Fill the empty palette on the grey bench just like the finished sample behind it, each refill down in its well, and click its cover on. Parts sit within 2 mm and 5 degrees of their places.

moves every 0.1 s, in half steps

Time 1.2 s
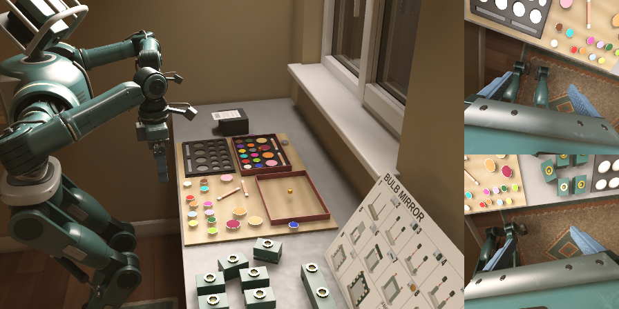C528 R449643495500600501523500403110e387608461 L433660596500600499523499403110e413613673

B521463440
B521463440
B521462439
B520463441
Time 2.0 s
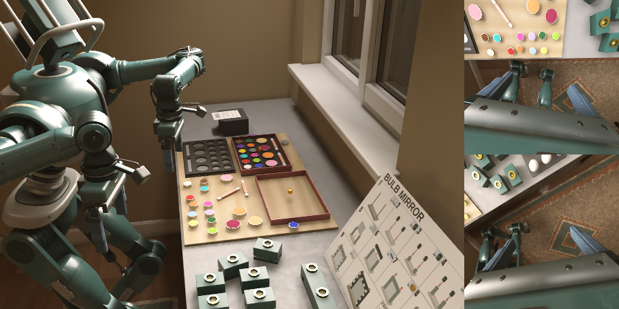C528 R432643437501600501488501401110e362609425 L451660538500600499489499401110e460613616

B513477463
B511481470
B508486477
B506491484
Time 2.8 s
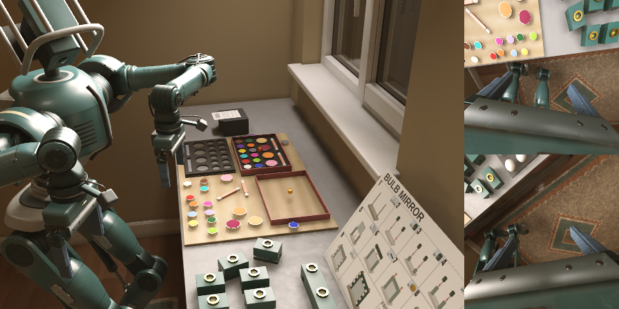C528 R424643422501600500479500402110e352608416 L453660521500600499479499402110e470613594

hold
L501502503500498500460
L499510516501492503460
L497518534501484506460
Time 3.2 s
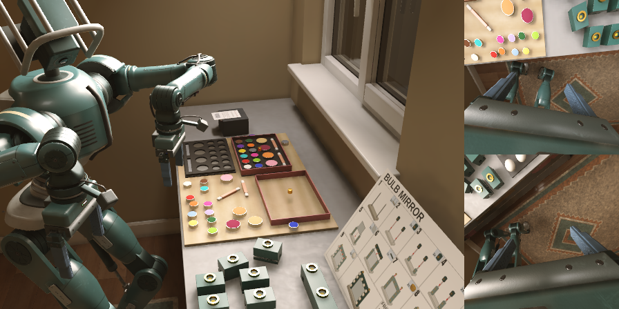C528 R424643422501600500479500402110e352608416 L453662523499600499484499401093e470614596

L496530553501478510460
L496538567501472513460
L496546579501470513462
L496550589499472512500
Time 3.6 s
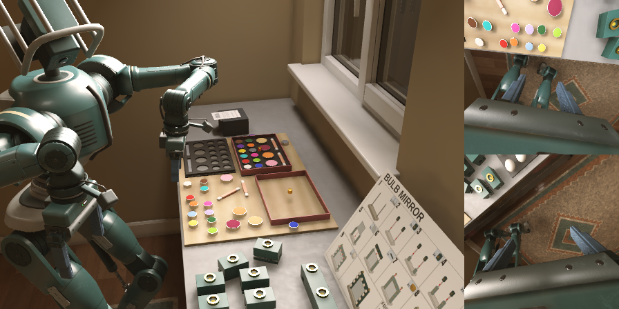C528 R424643422501600500479501402110e352608416 L452671539490599499505499400057e470620611

L495552590499472512500
L495552590499472512500
L495552590499472512500
L497552592498472511500
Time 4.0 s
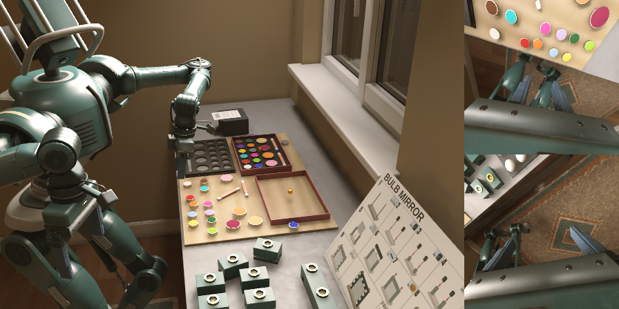C528 R424643422501600500479501402110e352609416 L451682559482598494526499404041e464628635

L497554592498472511500
L495552590498472511500e430512595
L496552589497470512500e423506588
L498550587495470511500e416500583
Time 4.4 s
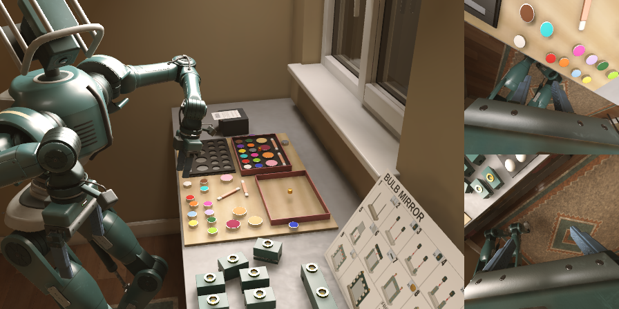C528 R424643422501600500479501402110e352608416 L451694579476596487547500412041e448631657

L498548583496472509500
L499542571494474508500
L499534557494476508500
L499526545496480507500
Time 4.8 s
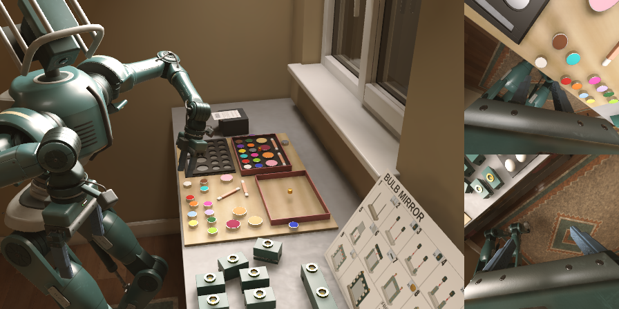C528 R424643422501600500479501402110e352609416 L450703594473594478563500423041e432631669

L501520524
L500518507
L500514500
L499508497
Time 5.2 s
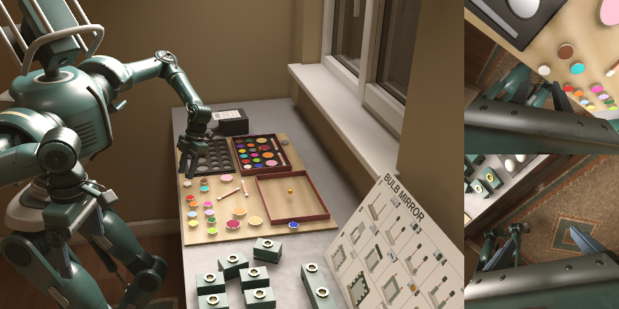C528 R424643422501600500479500402110e352609416 L451706596473593477565500424041e429631671

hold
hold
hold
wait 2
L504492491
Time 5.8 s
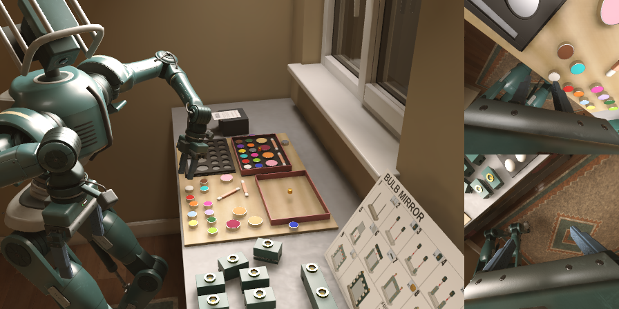C528 R424643422500600500479500402110e352609416 L450706596473593477565500424041e430631671

L507484478500498500500
L509486468
L509494465
L507506478
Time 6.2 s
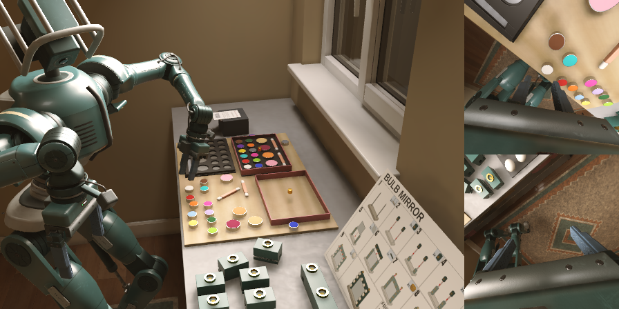C528 R424643422501600500479500402110e352609416 L452704590473593476566500425041e435632667

L503514492
L500514500
L500508500
hold
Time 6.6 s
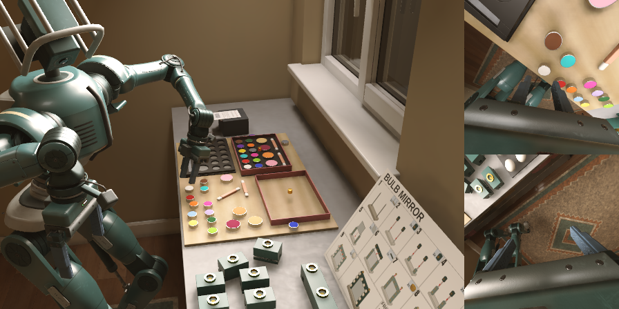C528 R424643422501600500479500402110e352609416 L453706589473593476566500425041e436633667

hold
hold
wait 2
L502514501
L504526501
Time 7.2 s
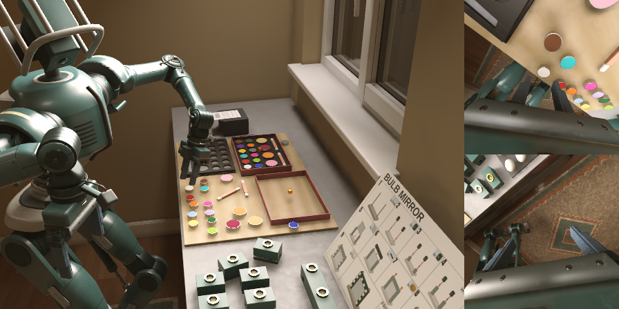C528 R424643422501600500479500402110e352609416 L453708589473593476566500425041e436634666

L503530499
L501526498
L500518500
L500510500500500500484
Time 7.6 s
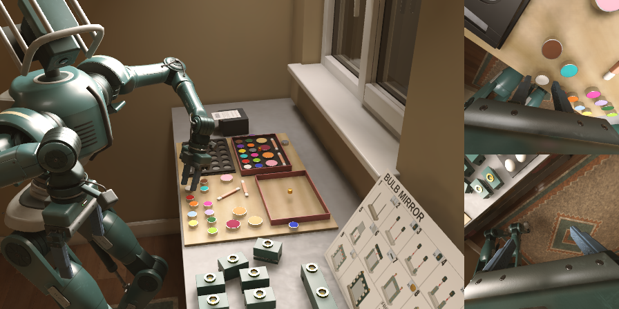C528 R424643422501600500479500402110e352609416 L453713589473593476566500425041e437636665

L500506500
hold
hold
hold
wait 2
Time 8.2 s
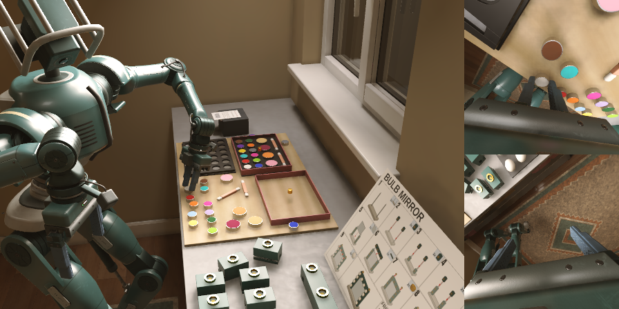C528 R424643422501600500479500402110e352609416 L453714589473593476566500425028e437636665

L500488500
L500476500
L500472500
L502472504
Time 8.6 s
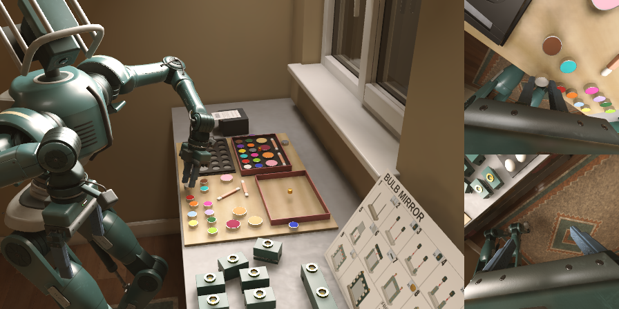C528 R424643422501600500479500402110e352609416 L453710589473593476566500425028e436635666

L507470522
L513468545500498500500
L521476569500494500500
L527486590500494500500
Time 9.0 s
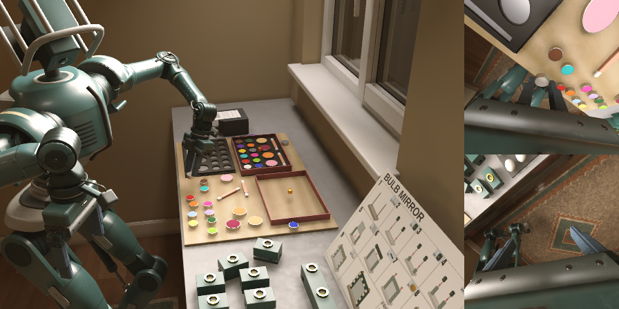C528 R424643422501600500479500402110e352609416 L456703598474593476568500426028e430631671

L529494598500494500500
L529498598502494501500
L530500596502494501500
L531500598500494500500
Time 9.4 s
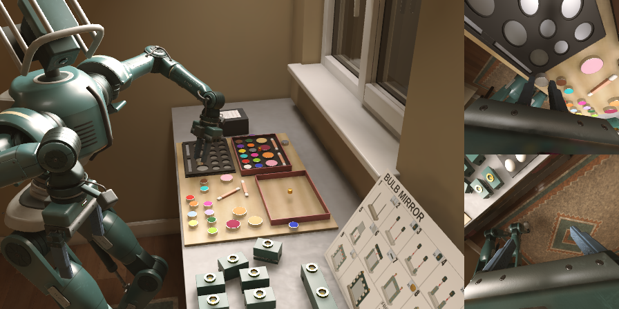C528 R424643422501600500479500402110e352609416 L463703620475593475571500429028e419627675

L530502596500494500500
L529502598500494500500
L530500596500494500500
L531500598500494500500
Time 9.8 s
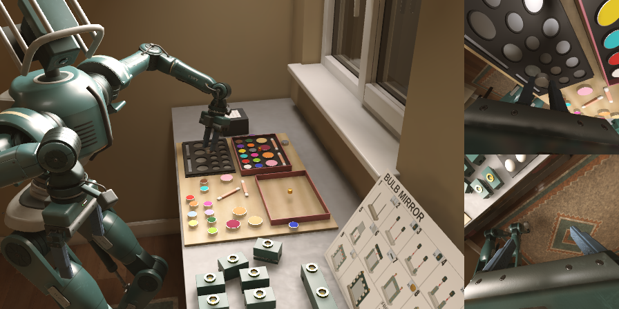C528 R424643422501600500479500402110e352609416 L469703641476593473574500433028e415625677

L531500598502494501500
L530500596502494501500
L528500588500494500500
L523502578501494498500
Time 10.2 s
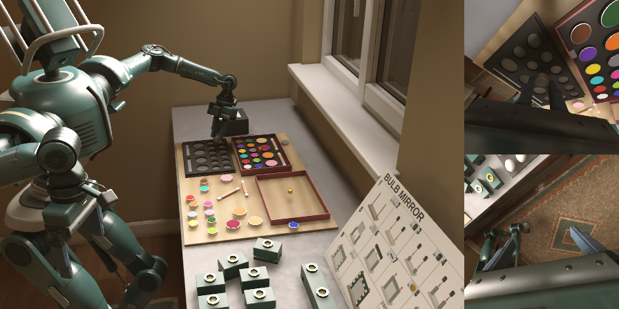C528 R424643422501600500479500402110e352609416 L476703662477593472577500436028e418626676

L519502565501494498500
L516502549e522500495
L510508525502498501500
L503512507
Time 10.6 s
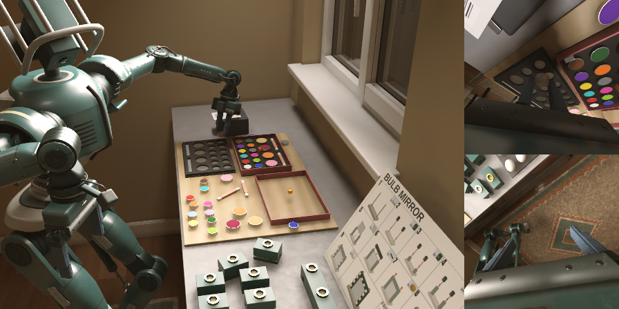C528 R424643422501600500479500402110e352609416 L480703673478593471579500439028e422627674

L497514501
L500508500
hold
L501502498
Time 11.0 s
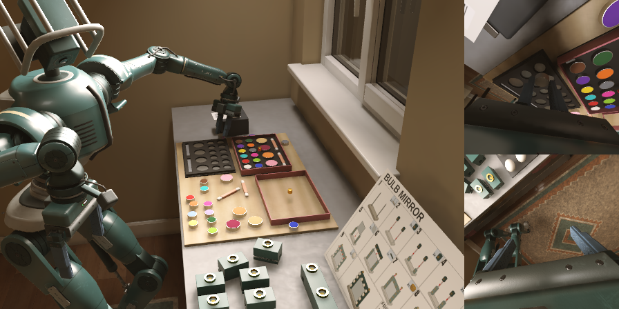C528 R424643422501600500479500402110e352609416 L479705673478593472579500439028e422628674

hold
L500500500
hold
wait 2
L496502509
